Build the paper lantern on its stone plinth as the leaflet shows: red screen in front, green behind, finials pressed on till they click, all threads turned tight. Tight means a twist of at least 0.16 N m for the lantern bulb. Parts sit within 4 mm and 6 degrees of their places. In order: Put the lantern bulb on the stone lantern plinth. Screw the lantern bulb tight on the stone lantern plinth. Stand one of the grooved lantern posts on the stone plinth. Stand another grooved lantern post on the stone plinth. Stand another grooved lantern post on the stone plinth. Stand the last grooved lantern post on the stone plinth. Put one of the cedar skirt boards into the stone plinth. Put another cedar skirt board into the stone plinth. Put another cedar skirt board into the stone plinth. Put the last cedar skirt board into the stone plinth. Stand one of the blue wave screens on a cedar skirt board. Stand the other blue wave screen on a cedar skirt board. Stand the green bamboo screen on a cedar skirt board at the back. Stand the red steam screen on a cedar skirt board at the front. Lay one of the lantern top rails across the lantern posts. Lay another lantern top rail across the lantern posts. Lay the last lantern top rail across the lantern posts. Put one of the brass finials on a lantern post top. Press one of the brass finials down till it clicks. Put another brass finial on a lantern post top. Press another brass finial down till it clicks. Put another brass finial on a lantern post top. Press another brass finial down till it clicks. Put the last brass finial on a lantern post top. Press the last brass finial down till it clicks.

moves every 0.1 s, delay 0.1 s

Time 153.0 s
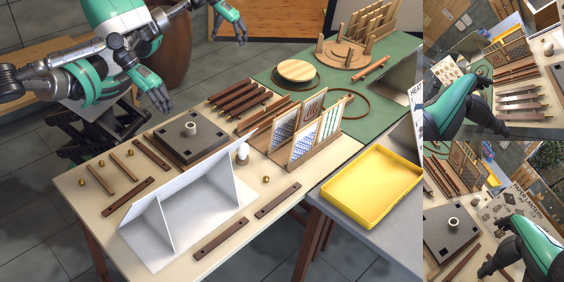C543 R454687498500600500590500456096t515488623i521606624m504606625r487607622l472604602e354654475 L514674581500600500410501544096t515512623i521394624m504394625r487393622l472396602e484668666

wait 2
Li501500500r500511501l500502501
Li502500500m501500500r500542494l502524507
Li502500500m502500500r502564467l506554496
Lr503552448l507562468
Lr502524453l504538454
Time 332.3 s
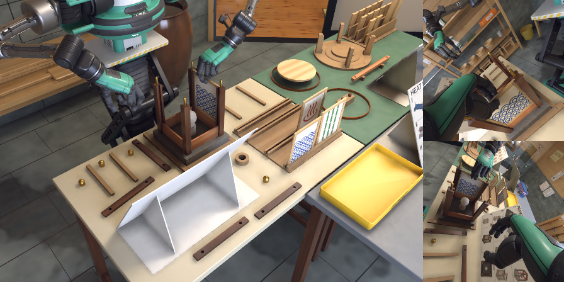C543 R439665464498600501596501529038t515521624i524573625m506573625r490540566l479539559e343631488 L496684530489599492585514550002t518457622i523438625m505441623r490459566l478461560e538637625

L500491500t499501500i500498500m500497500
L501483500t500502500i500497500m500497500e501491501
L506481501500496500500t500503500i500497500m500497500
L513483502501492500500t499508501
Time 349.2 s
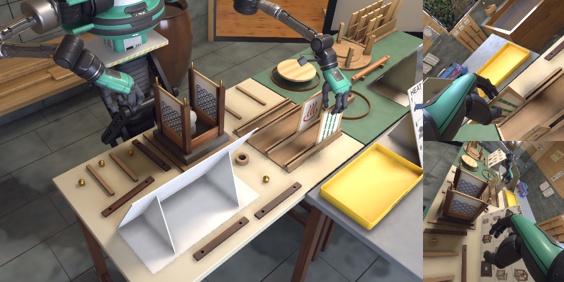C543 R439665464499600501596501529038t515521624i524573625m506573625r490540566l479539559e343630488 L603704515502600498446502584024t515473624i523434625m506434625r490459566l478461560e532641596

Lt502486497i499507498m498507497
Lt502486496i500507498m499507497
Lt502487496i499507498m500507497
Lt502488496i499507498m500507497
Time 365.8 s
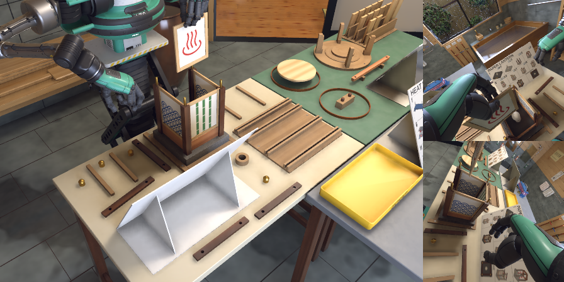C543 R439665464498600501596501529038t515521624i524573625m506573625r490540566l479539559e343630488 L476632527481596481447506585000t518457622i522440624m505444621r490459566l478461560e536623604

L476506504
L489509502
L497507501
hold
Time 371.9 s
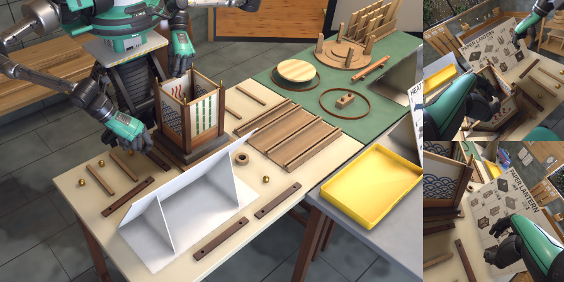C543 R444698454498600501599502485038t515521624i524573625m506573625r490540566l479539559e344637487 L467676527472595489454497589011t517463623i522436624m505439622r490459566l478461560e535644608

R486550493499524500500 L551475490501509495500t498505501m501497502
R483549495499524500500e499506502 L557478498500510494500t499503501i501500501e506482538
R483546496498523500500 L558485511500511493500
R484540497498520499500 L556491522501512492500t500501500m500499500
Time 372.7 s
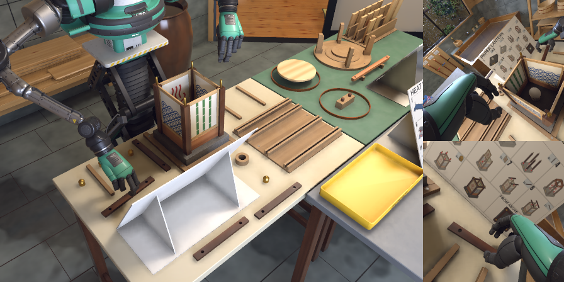C543 R433733450499600501576501436038t515521624i524573625m506573625r490540566l479539559e344644489 L510664535489599497481501598024t515472624i524434626m506434625r490459566l478461560e536633641

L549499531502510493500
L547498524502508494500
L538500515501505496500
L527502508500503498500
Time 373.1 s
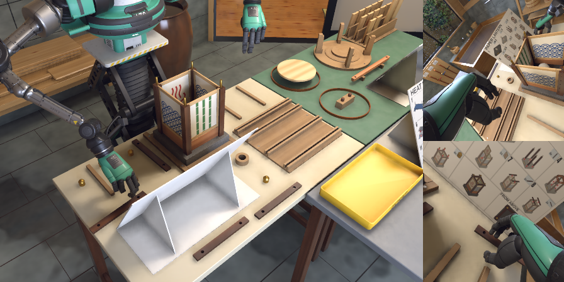C543 R433734450499600501575501434038t515521624i524573625m506573625r490540566l479539559e344645489 L531664549499600500495500600024t515473624i524434626m506434625r490459566l478461560e530630656

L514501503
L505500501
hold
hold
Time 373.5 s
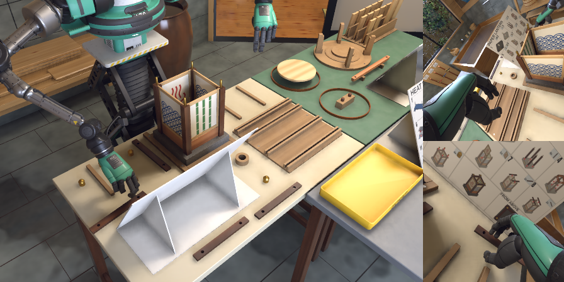C543 R433734450499600501575501434038t515521624i524573625m506573625r490540566l479539559e344645489 L539664551500600500498500600024t515473624i524434626m506434625r490459566l478461560e530630657

R497497491
R494495480
R491495469500502500500
R490497466499504500500
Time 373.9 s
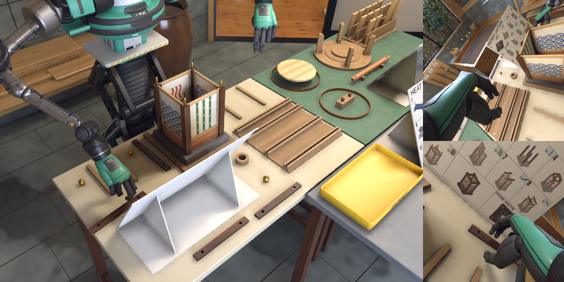C543 R432733444499600501575501434038t515521624i524573625m506573625r490540566l479539559e344644488 L539664551500600500498500600024t515473624i524434626m506434625r490459566l478461560e530630657

R492501473
R494505485
R497505494500501500500 L500500501
R499502499
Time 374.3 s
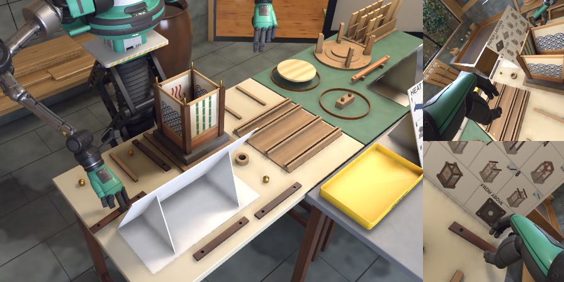C543 R428734435499600500573501432038t515521624i524573625m506573625r490540566l479539559e346645488 L539664551500600500498500600024t515473624i524434626m506434625r490459566l478461560e530630657

hold
hold
R500508500
R501517500
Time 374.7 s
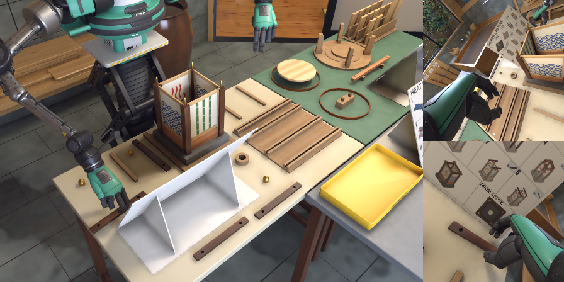C543 R428735434499600500572501431038t515521624i524573625m506573625r490540566l479539559e346645487 L539664551500600500498500600024t515473624i524434626m506434625r490459566l478461560e529630657

R501521500
R500520500
R499512500
R500504500500500499500
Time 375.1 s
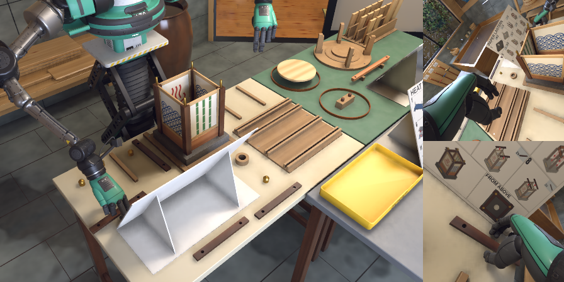C543 R429742434499600500572500431037t515520624i524572625m506573625r490540566l479539559e349649487 L539664551500600500498500600024t515473624i524434626m506434625r490459566l478461560e529630657

R499504501
Ri500501500
Rt500502500i500498500m500497500
Rt500504500i500496500m500495500
hold
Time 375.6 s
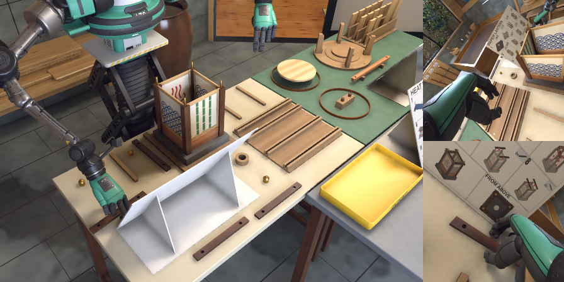C543 R429742434500600500572500431037t515520624i524572625m506572625r490540566l479539559e349649487 L539664551500600500498500600024t515473624i524434626m506434625r490459566l478461560e529630657

Ri500495500m500495500
Rt500505500i500495500m500495500
Ri500495500m500495500
Rt501505500i500495500m500495500
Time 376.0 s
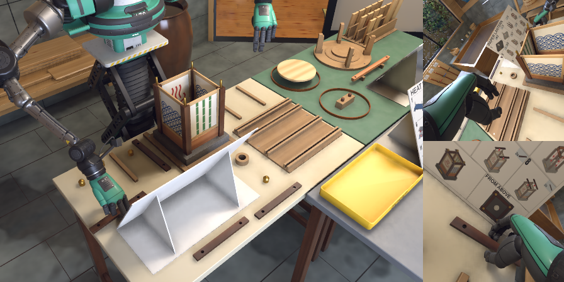C543 R429742434500600500572500431030t514522624i524568625m506565625r490540566l479539559e349649487 L539664551500600500498500600024t515473624i524434626m506434625r490459566l478461560e529630657

Rt501505500i500495500m500495500
Rt501506500i500495500m500495500
Ri500494500m500495500
Rt500507500i500494500m500495500
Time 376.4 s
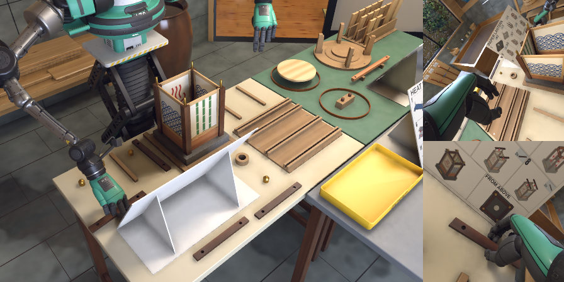C543 R429742434500600500572500431022t515524625i524562626m506560626r490540566l479539559e349649487 L539664551500600500498500600024t515473624i524434626m506434625r490459566l478461560e529630657

Rt500502500i500494500m500500499
hold
Rt501508498i499497498m500496498
Rt501515497i499496498m500494499r500500497l500501498
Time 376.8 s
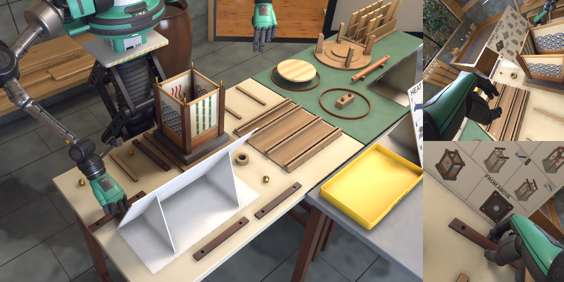C543 R429742434500600500572500431020t515524625i524558626m506559625r490540566l479539559e349649487 L539664551500600500498500600024t515473624i524434626m506434625r490459566l478461560e529630657

Rt501518496i499494498m500493498l501500497
Ri499494498r500500497l501500497
Rm499493497r500500497l501500498
Rr500500497l500500498
Rr500500497l500500498
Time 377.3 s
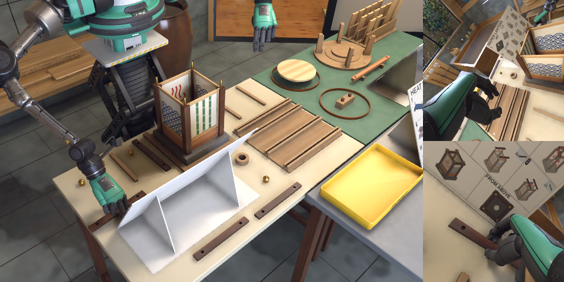C543 R429742435500600500572500431017t515525625i524558626m506558625r490540562l479539556e349649487 L539664551500600500498500600024t515473624i524434626m506434625r490459566l478461560e529630657

hold
R499503500r500501497l500501498
R500493500500499500500
R501481502500498500500
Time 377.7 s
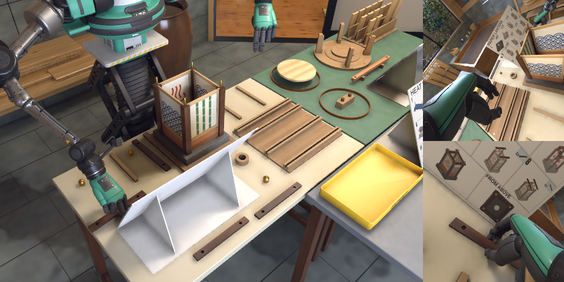C543 R429742435499600500573501431017t515526625i524558626m506558625r490540559l479540553e349649487 L539664551500600500498500600024t515473624i524434626m506434625r490459566l478461560e529630657

R508471508500493500500r500501498l500501498
R514467516500487500500
R521464524500481499500
R523463528500478500500m500492497r499501499l500501499
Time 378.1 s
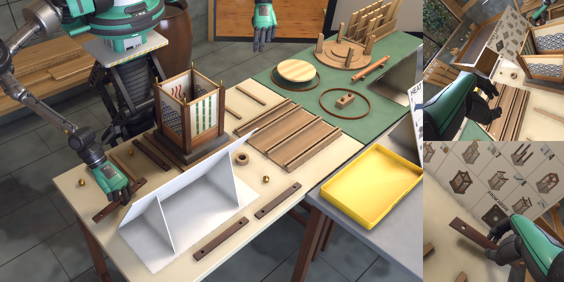C543 R433730439499600500581501441017t515526625i524558626m506558625r490541557l478541551e346644487 L539664551500600500498500600024t515473624i524434626m506434625r490459566l478461560e529630657

R524463531501477500500
R522462532501477500500e499488498
R520462534501476499500
R518461534501476499500
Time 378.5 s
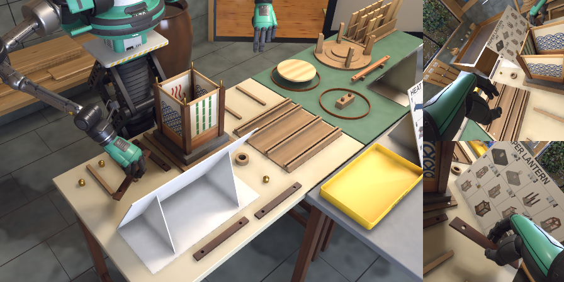C543 R442715452500600500596500471017t515526625i524558626m506558626r490542556l478542551e345640487 L539664551500600500498500600024t515473624i524434626m506434625r490459566l478461560e529630657

R516461533501476500500
R515460533501476500500
R514460534501476500500
R513460534501476500500
